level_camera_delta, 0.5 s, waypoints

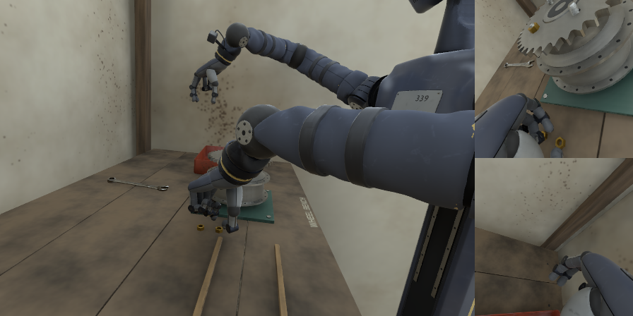R -113 5 844, 0 100 0, -86 0 51, 61, tips 15 9 124, 24 84 125, 6 85 125, -10 40 66, -21 39 59. L -17 234 413, 0 100 0, 63 0 -77, 12, tips 17 -27 107, 17 -66 108, 7 -44 74, -10 -40 66, -21 -39 59. Base. Camera 246, 2 23 97, 100 -8 0

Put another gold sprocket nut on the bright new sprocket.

R500500500500500500499t500500500i500500500m500500500r500500500l500500501 L500517500500501500501t501500500i500500500m500500500r500500500l500500500
